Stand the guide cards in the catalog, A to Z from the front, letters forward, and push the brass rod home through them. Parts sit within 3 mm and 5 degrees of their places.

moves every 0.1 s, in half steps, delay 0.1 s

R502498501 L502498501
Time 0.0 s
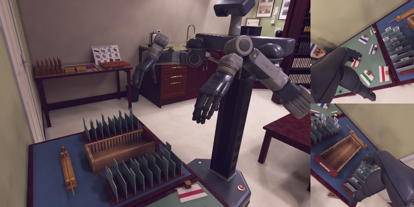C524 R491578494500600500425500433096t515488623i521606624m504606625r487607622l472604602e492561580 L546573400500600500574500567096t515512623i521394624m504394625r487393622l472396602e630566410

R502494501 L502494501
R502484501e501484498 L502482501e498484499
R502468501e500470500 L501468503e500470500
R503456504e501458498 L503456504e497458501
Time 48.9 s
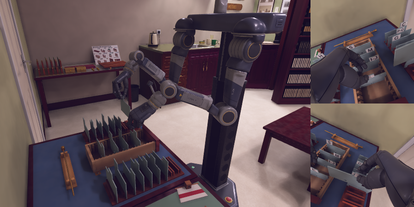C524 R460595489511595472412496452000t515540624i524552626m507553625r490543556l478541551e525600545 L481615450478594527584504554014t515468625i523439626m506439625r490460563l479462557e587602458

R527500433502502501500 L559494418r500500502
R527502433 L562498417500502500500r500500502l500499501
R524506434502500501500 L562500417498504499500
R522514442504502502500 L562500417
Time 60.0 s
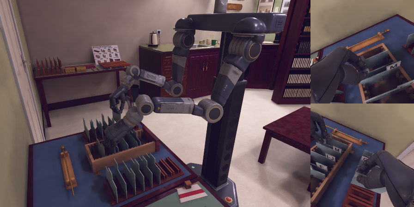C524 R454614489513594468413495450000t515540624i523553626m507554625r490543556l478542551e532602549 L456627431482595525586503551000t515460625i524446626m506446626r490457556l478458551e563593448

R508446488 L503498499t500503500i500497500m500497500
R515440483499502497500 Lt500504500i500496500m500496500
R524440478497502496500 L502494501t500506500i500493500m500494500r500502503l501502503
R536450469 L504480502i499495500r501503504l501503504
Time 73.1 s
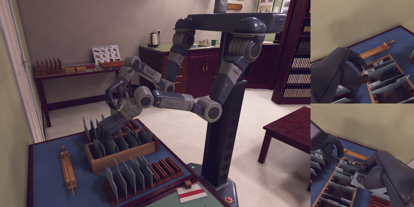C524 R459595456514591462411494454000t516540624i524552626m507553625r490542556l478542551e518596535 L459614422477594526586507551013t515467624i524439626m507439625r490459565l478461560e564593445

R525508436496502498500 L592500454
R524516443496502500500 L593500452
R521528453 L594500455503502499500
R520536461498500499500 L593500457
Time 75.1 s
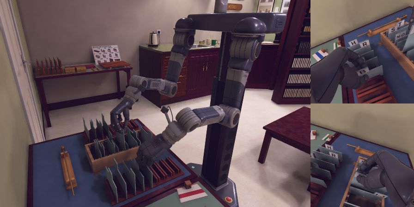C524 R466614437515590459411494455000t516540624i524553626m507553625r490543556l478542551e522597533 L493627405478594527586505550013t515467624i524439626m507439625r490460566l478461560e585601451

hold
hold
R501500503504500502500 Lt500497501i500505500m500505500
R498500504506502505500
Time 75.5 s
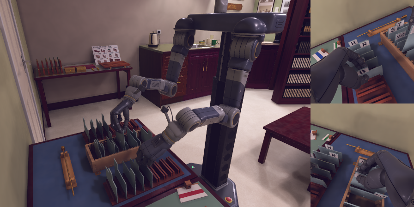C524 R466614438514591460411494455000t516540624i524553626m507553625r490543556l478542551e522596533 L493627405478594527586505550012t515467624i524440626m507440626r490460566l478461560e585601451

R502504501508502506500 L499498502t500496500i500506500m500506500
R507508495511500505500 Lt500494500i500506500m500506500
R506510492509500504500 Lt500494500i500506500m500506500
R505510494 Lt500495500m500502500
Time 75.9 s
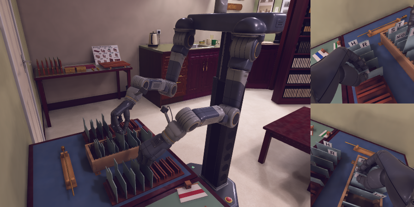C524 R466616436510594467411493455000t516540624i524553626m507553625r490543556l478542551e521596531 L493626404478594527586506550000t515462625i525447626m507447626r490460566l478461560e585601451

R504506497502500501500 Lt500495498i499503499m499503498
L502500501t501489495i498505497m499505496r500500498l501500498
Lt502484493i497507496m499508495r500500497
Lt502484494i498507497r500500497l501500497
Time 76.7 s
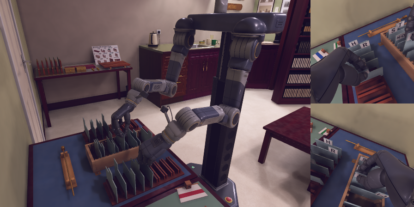C524 R466620436510594467411494455000t516540624i524553626m507553625r490543556l478542551e522596531 L493625404478594527586505550000t515460624i524447625m506447625r490460560l480461555e584601450

R501536503 L500460500r500499497l500500498
R503530504 L502454501
R503520504 L502456501
R501508503 L501472503t501485494m499507497r499499498l500499498
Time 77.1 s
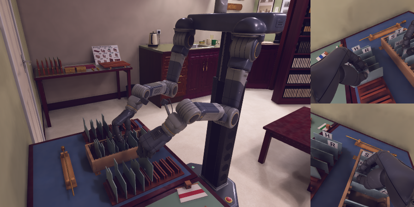C524 R467627436510594467411494455000t516540624i524553626m507553625r490543556l478542551e523597533 L493616404478594527586506550000t515460624i524447625m506447625r491459558l479461553e582600448

Ri498492497
hold
hold
Rt501507498i499496499m499497499 L501492503r500498499l500499499
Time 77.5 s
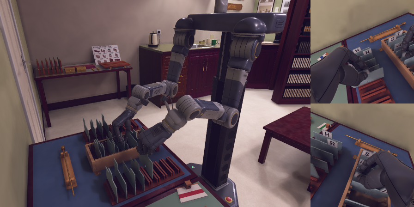C524 R466627436510594467411494455000t516540624i524553626m507554625r490543556l478542551e523597533 L493615404478594527586505550000t515460624i524447625m506447625r490459556l479460552e582600448

Rt500499500i500499500m500499500 L500482504
Rt500498500i500501500m500501500 L496468509498500499500
R502498501t500497500i500502500m500503500 L494458513
Rt500497500i500504500m500504500 L495452515499500497500
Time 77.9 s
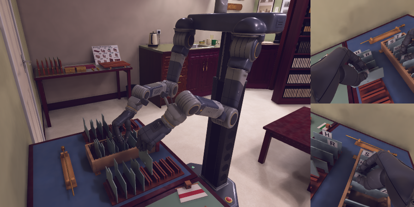C524 R466627436510594467411494455002t516538624i524554626m507555625r490543556l478542551e523597533 L492609406479594526586506550000t514460624i524447625m506447625r490457556l478459551e580599446

R502494501t500494500i500507500m500506500r500499502l500499502 L496452518
R501482503t500496500r500498506l500499504 L496456527498500499500
R501468503498498499500i499504499r500498506l500499503 L495462538496500498500
R499454506r500498504l501499505 L495470551
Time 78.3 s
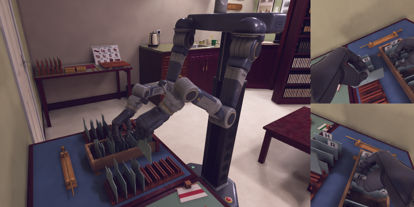C524 R467623436510594467411494455013t516533624i524561626m507561625r490541561l478540555e523597532 L491600411480595525586505550000t514460624i524447625m506447625r490457556l478459551e577598445

R493446514r500499503 L496476563498500499500
R480456537500498500500t499499500l501499503 L497486572499500497500
R466472559r500500502l500500502 L498492575499498497500
R457488577500498500500r500500502 L498496575496500498500
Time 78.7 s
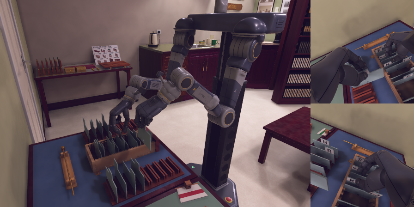C524 R462614444511594467412494454014t515532624i523561625m507561625r490540564l479539559e521597534 L490596426481595524586504551000t514460624i524447625m506447625r490457556l478459551e577599449

R452496588500498500500l500500501 L498498575
R451498590r500501501 L498500575498500499500
R449498589500498500500 L498500575
R449500589 L498502575498500499500
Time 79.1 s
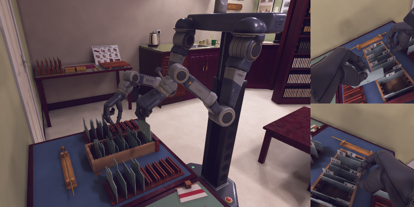C524 R451614463511594467412494453014t515532624i523561625m507561625r490540566l479539559e522598541 L489596442482596522586505551000t514460624i524447625m506447625r490457556l478459551e579600453

R449498589501498498500 L498508571497500496500
R449498589 L498516562
R450498587500498500500 L498524553498500499500
R451500585500498500500 L497534543
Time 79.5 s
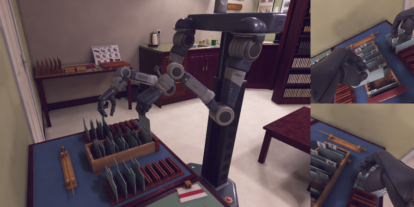C524 R439614483512594467413494451014t515532624i523561625m507561625r490540566l479539560e519598544 L488600456483597520586504551000t514460624i524447625m506447625r490457556l478459551e580601456

R453502581500498500500 L497542532
R463510564 L498546521
R476520544 L499546511500498500500
R488536523502498501500 L499536506
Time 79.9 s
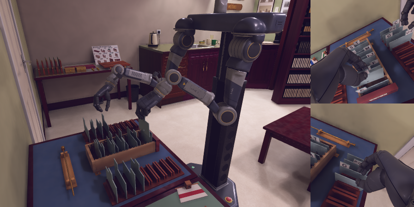C524 R430617498513594467414494450014t515532624i523561625m507561625r490540566l479539560e516597547 L487611462484597520586504551000t514460624i524447625m506447625r490457556l478459551e586602458

R496548509 L499524506
R499546502 L499518506
R500534500 L500514504
R501518498
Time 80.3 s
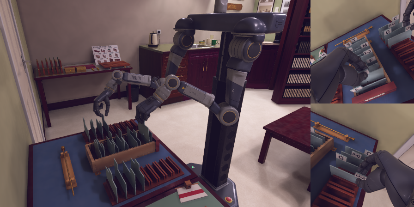C524 R429626498513594468414495449014t515532624i523561625m507561625r490540566l479539560e517598547 L486614463484597520586504551000t514460624i524447625m506447625r490457556l478459551e587602459

hold
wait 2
Lt501486495m500508496
hold
L501500498
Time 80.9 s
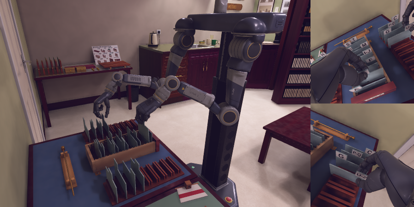C524 R429627498513594468414494450014t515532624i523561625m507561625r490540566l479539560e517598547 L486615463484597520586504551000t514460624i524447625m507447625r490457556l478459551e587602459

L502500496
hold
hold
L504498502
Rt500504500i500497500m500496500
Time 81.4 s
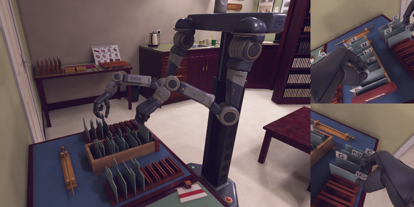C524 R429627498513594468414494450014t515532624i523561625m507561625r490540566l479539560e517598547 L486615462484597520586504552000t514460624i524448625m507447625r490457556l478459551e588602459

Rt500505500i500496500m500495500 L503498504501498503500
Rt500505500m500495500 L502500505504498506500
Rt500505500i500496500m500495500 L504502500507498508500
Rt500504500i500496500m500495500 L508504493508498506500
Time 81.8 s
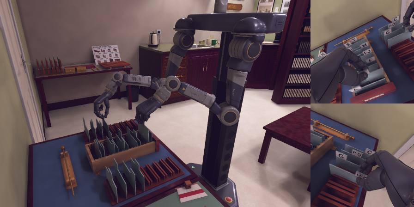C524 R429627498513594468414494450005t515537624i523558625m507556625r490540566l479539560e517598547 L486615463481596521585506552000t514460624i524448625m507447625r490457556l478459551e590603460

R500498500t500504500i500496500m500495500 L507506490507500504500
Rt500500499i500495500m500499499 L506508492505500503500
Rt500503499i500499500m499498499 L504504496
Rt501509497i500498499m499495498r500500499l500500499
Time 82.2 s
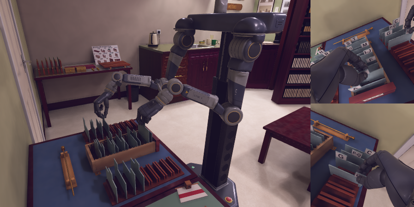C524 R429627498513594468414494450001t515538625i524553626m507553626r490540566l479539560e517598547 L487616461478594526585505553000t514460624i524448625m507447625r490457556l478459551e593603461

Rt502516495i499497498m499493497r500500497l500500497
Rt502518494i498494497m499491496l501500497
R503496499r500500497 L503502499
R503492499t501515494i499493497m499491495r500500497l501501498 L502516501
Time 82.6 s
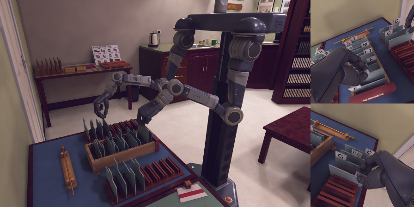C524 R429627498513594468414494450000t515541624i523554625m506553626r490540563l479539557e517598547 L487616461478594526585505553000t514460624i524448625m507447625r490457556l478459551e593603461

R501484498i499493497l500500498 L502530501
R500470500r500500497l500500498 L502536501
R502458501l500500498 L503536499
R502454501r500501497l500501498 L503530499
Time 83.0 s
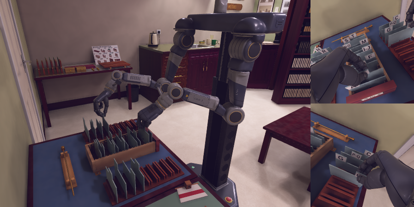C524 R429621498513594468414494450000t515540624i523554625m505552626r490540559l479540554e516597547 L487624461478594526585505553000t514460624i524448625m507447625r490457556l478459551e596603462

R502456501 L502520501
R502474501 L502508501
R503490499r499501499l500501498
R503498499
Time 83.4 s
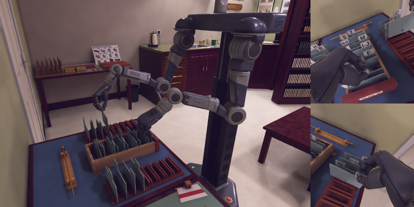C524 R429615498513594468414494450000t515540624i523554625m505552626r490541557l479541553e514596547 L487627461478594526585505553000t514460624i524448625m507447625r490457556l478459551e597603462

Li499507498m498508496
Rr500501499
hold
R503494499 Lt501493498i499503499m500504498
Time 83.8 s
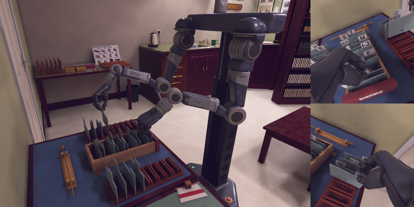C524 R429615498513594468414494450000t515540624i523554625m505552626r490542556l478541551e514596547 L487627461478594526585505553000t514460624i524448626m505447625r490457556l478459551e597603462

R504484497 Lt500499500i499500500m501500500
R505466494 Lt500501500i500498500m501498500
R507446490502500501500 Lt500502500i500497500m501497500
R509432487 Lt500503500i500496500m500496500
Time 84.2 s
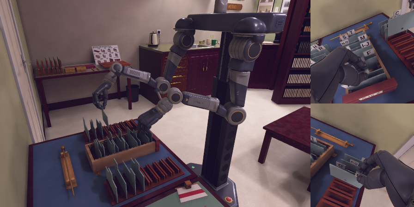C524 R429610497513594468414495450000t515540624i523554625m505552626r490542556l478541551e512595546 L487627461478594526585505553001t514462625i524446626m506445626r490457556l478459551e597603462

R509426482501500503500 L503498499t500506500i500492500m500494500r500501502l500501501
R508432470503498504500 L503490499t501504500i500494500m500495500r500504503l501502505
R507444454 L502476501r500501505l500501504
R503460439502498501500 L501460498r500501504l500501503
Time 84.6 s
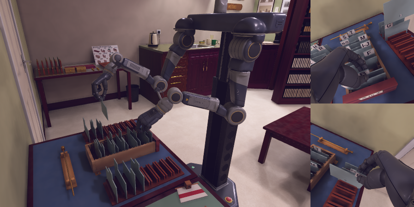C524 R431594490511595470414494449000t515540624i523554625m505552626r490542556l478541551e506592542 L487624461478594526584505553013t515467624i524439626m506439625r490460559l478460554e596603462

R502476425501498503500t500515494m500492496 L502450492r500499505l501501504
R500488420503500504500 L503454472500502500500l501501504
R499494417 L501466445r500499503
R500498415501500503500 L499480421r500500502
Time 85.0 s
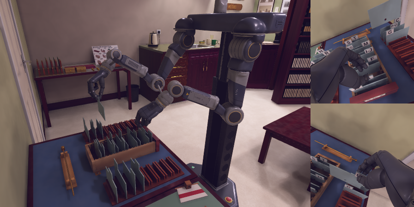C524 R430591475510595472415494448000t515540624i523554625m506553626r490542556l478541551e502587535 L487616457478594526585505552013t515467624i524439626m506439625r490459564l479461558e592603460

R500498415501498503500 L500490406500502500500l500500501
R499500417503498504500 L501498400r500501501
R499500417 L500498397500502500500r500501501
R501508422501500503500 L499498399
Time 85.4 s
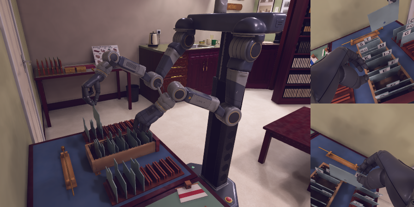C524 R429591456509596474415493447000t515540624i523554625m506553626r490542556l478541551e499581526 L487614436479594526586505551013t515467624i524439626m506439625r490459565l479461560e587602456

R501518431501500503500 L501498400
R503532445501500503500 L501498400500500500500e470488456
R502544461 L500498402500502500500
R504558475 L500504415
